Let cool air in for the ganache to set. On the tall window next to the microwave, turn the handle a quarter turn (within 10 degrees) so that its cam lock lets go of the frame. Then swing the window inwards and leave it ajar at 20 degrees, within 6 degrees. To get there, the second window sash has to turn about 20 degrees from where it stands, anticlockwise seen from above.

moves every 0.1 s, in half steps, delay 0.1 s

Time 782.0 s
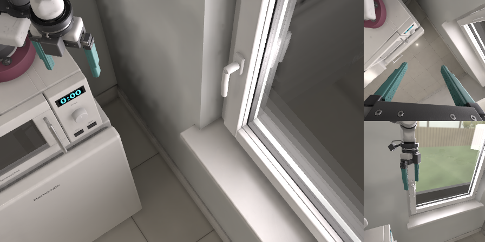C564 R449707373500600500598500481080

hold
R508508502504502497500
R519522503507506495495
R533540507512510491500
R545554509517514489496
R553564511521518487500
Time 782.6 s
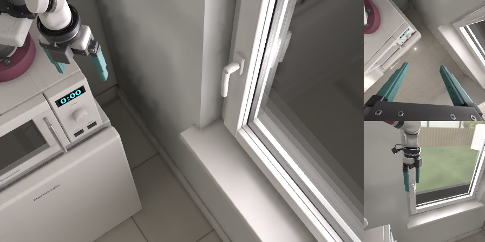C564 R455715374505600508597497474071

R561572513523520483496
R565576515525522480500
R566574516525522480496
R568574517527522481500
R569574515527520481496
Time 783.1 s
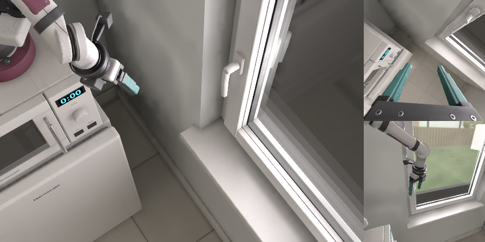C564 R472734379523593528589492455063

R569574515525522480500
R570572518525522480496
R571570521524522481500
R572568519524522481500
R573568522525522480500
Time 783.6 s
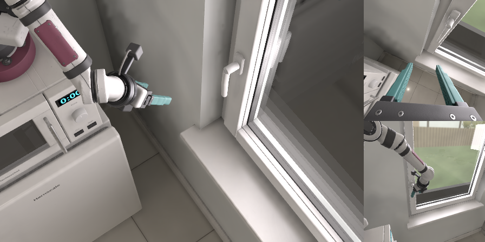C564 R490753384542580542578491438055

R572566524525522480500
R573564525525522480500
R574562527524522481500
R571556528524522481500
R562548528521520482500
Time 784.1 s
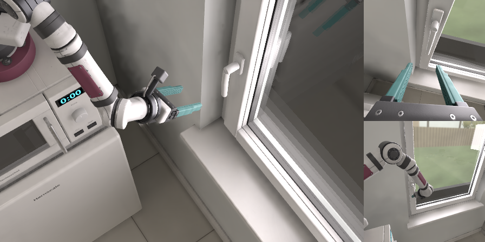C564 R509769391562562549564496423055

R551536524517516486500
R541526521513514489500
R526516515508510493500
hold
hold
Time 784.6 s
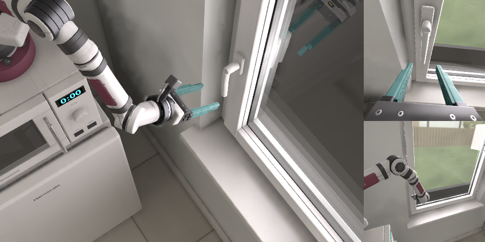C564 R517776395571552548556500417055

R504502502500500500494
R517516511
R530530524500500500486
R542542535
R549546539
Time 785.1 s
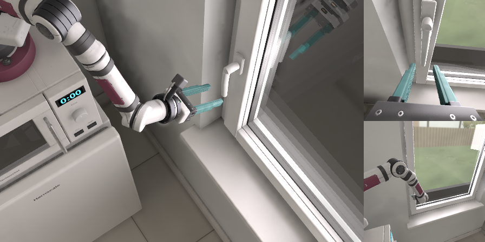C564 R523781400571552548556500417041

R549542536
R541534529
R531524522
R522516514
R511508509
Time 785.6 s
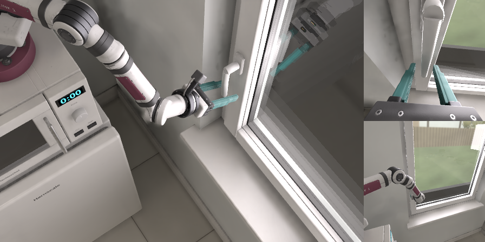C564 R533789407571552548556500417041

hold
hold
R501500498500500500460
hold
hold
